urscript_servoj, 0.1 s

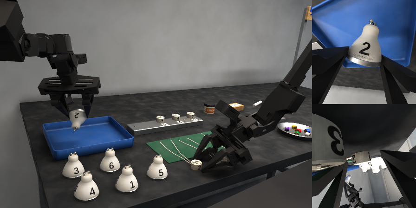R joints 45 26 133 -35 -39 14, 328 -103 16, 29 79 -54, -94 34 0, 53. L joints 31 49 47 9 62 -9, 595 116 95, 25 -31 -92, 62 78 -9, 48. Camera -93 355 347, 77 -56 -29, -57 -82 6
servoj([0.7791, 0.4468, 2.3202, -0.6103, -0.6786, 0.2490]) # right
rq_move(51) # right
servoj([0.5406, 0.8556, 0.8145, 0.1545, 1.0869, -0.1605]) # left
rq_move(68) # left

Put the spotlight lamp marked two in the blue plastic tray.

servoj([0.7546, 0.3607, 2.3704, -0.6635, -0.6587, 0.2934]) # right
rq_move(21) # right
servoj([0.5489, 0.9027, 0.7543, 0.1206, 1.1352, -0.1614]) # left
rq_move(85) # left
